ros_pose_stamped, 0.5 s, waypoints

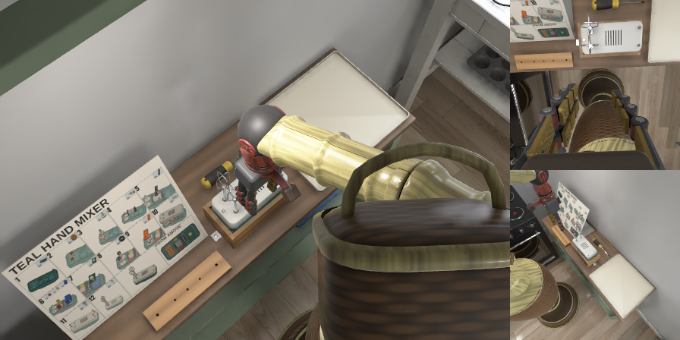R 359 195 383, 2 1 -100, 37 -93 0, 52. Base. Camera -38 339 1439, 39 -13 -91, -33 -94 -1
pose: {position: {x: 0.3595, y: 0.1947, z: 0.3831}, orientation: {x: -0.982, y: -0.190, z: -0.008, w: 0.004}}
gripper: {position: 0.0518}
base: {forward: 0.0000, left: 0.0000, turn_left: 0.000}

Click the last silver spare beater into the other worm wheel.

pose: {position: {x: 0.3575, y: 0.1936, z: 0.3827}, orientation: {x: -0.982, y: -0.190, z: -0.009, w: 0.004}}
base: {forward: -0.0002, left: -0.0001, turn_left: 0.000}
